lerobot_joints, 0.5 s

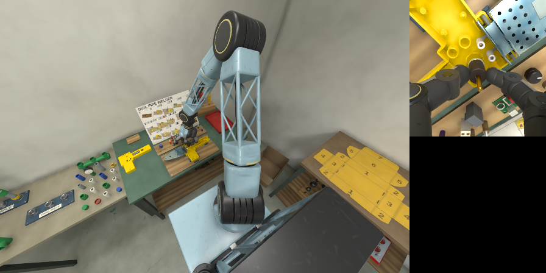R joints 31 38 28 125 -35 22 -26, 588 -41 65, 5 7 -100, 63 77 9, 18, tips 0 -22 176, 30 100 175, 0 19 177, -30 103 174. Torso joints 539. Base. Camera 6 165 876, 55 -32 -77, -51 -86 0
{"j1.pos": 30.9, "j2.pos": 37.9, "j3.pos": 28.4, "j4.pos": 125.2, "j5.pos": -35.0, "j6.pos": 22.0, "j7.pos": -25.8, "grip.pos": 12, "thumb_x.pos": 0.0, "thumb_y.pos": -21.6, "thumb_z.pos": 175.5, "index_x.pos": 30.3, "index_y.pos": 99.6, "index_z.pos": 174.7, "middle_x.pos": 0.0, "middle_y.pos": 19.5, "middle_z.pos": 177.2, "ring_x.pos": -30.3, "ring_y.pos": 102.8, "ring_z.pos": 173.5, "t1.pos": 539.5, "forward.pos": 0.0, "left.pos": 0.0, "turn_left.pos": 0.0}

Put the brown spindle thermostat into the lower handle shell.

{"j1.pos": 29.4, "j2.pos": 39.3, "j3.pos": 26.5, "j4.pos": 125.2, "j5.pos": -36.1, "j6.pos": 20.3, "j7.pos": -24.9, "grip.pos": 2, "thumb_x.pos": 0.0, "thumb_y.pos": -12.8, "thumb_z.pos": 172.7, "index_x.pos": 30.3, "index_y.pos": 99.3, "index_z.pos": 174.8, "middle_x.pos": 0.0, "middle_y.pos": 5.9, "middle_z.pos": 172.4, "ring_x.pos": -30.3, "ring_y.pos": 107.7, "ring_z.pos": 170.2, "t1.pos": 539.5, "forward.pos": 0.0, "left.pos": 0.0, "turn_left.pos": 0.0}
